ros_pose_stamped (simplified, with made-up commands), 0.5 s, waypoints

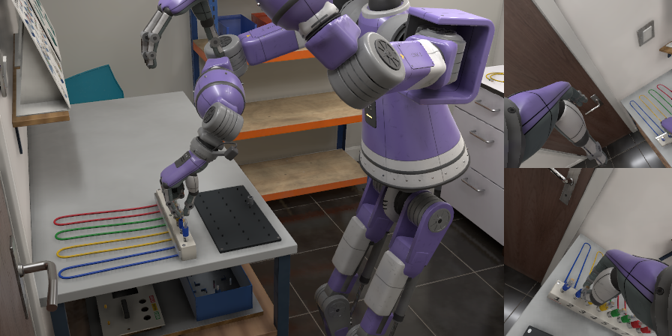R 518 19 87, 0 0 -100, 100 -7 0, 0, tips 15 37 124, 17 56 125, 7 45 63, -10 43 56. L 535 209 497, 0 0 -100, -100 0 0, 96, tips 15 12 123, 21 -106 124, 4 -106 125, -13 -107 122. Base. Camera 765 1157 773, -31 -84 -45, -94 35 -1
right_pose: {position: {x: 0.5182, y: 0.0190, z: 0.0867}, orientation: {x: -0.731, y: -0.682, z: -0.001, w: 0.001}}
right_gripper: {position: 0.0000}
right_thumb: {thumb_x: 0.0145, thumb_y: 0.0375, thumb_z: 0.1243}
right_index: {index_x: 0.0172, index_y: 0.0556, index_z: 0.1249}
right_middle: {middle_x: 0.0068, middle_y: 0.0447, middle_z: 0.0630}
right_ring: {ring_x: -0.0099, ring_y: 0.0430, ring_z: 0.0555}
left_pose: {position: {x: 0.5353, y: 0.2088, z: 0.4968}, orientation: {x: 0.707, y: -0.707, z: 0.002, w: 0.000}}
left_gripper: {position: 0.0960}
left_thumb: {thumb_x: 0.0151, thumb_y: 0.0120, thumb_z: 0.1231}
left_index: {index_x: 0.0211, index_y: -0.1057, index_z: 0.1242}
left_middle: {middle_x: 0.0040, middle_y: -0.1062, middle_z: 0.1253}
left_ring: {ring_x: -0.0125, ring_y: -0.1069, ring_z: 0.1215}
base: {forward: 0.0000, left: 0.0000, turn_left: 0.000}

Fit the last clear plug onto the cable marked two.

right_pose: {position: {x: 0.5191, y: 0.0194, z: 0.0835}, orientation: {x: -0.744, y: -0.668, z: -0.003, w: 0.001}}
right_thumb: {thumb_x: 0.0177, thumb_y: 0.0531, thumb_z: 0.1190}
right_index: {index_x: 0.0190, index_y: 0.0415, index_z: 0.1192}
right_ring: {ring_x: -0.0098, ring_y: 0.0422, ring_z: 0.0560}
left_pose: {position: {x: 0.5360, y: 0.2092, z: 0.4966}, orientation: {x: 0.707, y: -0.707, z: 0.002, w: 0.001}}
